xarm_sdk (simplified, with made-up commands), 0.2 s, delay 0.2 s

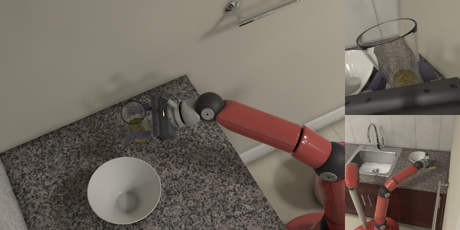R 687 64 121, 89 29 -35, 37 -91 20, 62. Camera 283 784 1417, 20 -51 -84, -95 -32 -3
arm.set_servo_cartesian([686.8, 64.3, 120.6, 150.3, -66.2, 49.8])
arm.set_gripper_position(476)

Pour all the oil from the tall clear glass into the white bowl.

arm.set_servo_cartesian([682.7, 123.3, 145.1, 129.0, -54.4, 71.2])
arm.set_gripper_position(400)
